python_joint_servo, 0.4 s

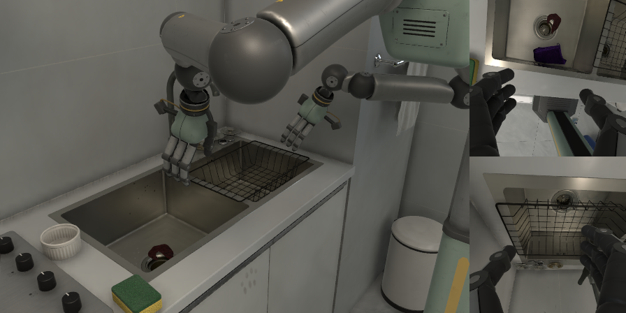R joints -11 17 -31 116 19 -74 -80, 451 -138 304, 46 2 -89, -11 99 -3, 89, tips 0 -54 145, 23 53 147, 0 53 147, -23 53 147. L joints -2 73 -9 122 -73 -19 -146, 412 367 410, 24 -16 -96, 10 -98 19, 89, tips 0 54 145, 23 -52 146, 0 -52 146, -23 -52 146. Torso joints 930. Camera -212 967 826, 58 -69 -42, -77 -64 0
right.servo_j([-0.184, 0.304, -0.535, 2.031, 0.330, -1.293, -1.402])
right.gripper.move(0.089)
right.move_thumb(0.000, -0.054, 0.145)
right.move_index(0.023, 0.053, 0.147)
right.move_middle(0.000, 0.053, 0.147)
right.move_ring(-0.023, 0.053, 0.147)
left.servo_j([-0.035, 1.266, -0.153, 2.129, -1.269, -0.337, -2.545])
left.gripper.move(0.089)
left.move_thumb(0.000, 0.054, 0.145)
left.move_index(0.023, -0.052, 0.146)
left.move_middle(0.000, -0.052, 0.146)
left.move_ring(-0.023, -0.052, 0.146)
torso.move(0.930)

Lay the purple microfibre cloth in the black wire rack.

right.servo_j([-0.280, 0.433, -0.629, 2.151, 0.443, -1.352, -1.338])
right.move_thumb(0.000, -0.055, 0.145)
right.move_ring(-0.023, 0.054, 0.147)
left.servo_j([0.489, 1.078, -0.658, 1.979, -1.460, -0.447, -2.457])
left.move_thumb(0.000, 0.055, 0.145)
left.move_index(0.023, -0.053, 0.146)
left.move_middle(0.000, -0.053, 0.146)
left.move_ring(-0.023, -0.053, 0.146)
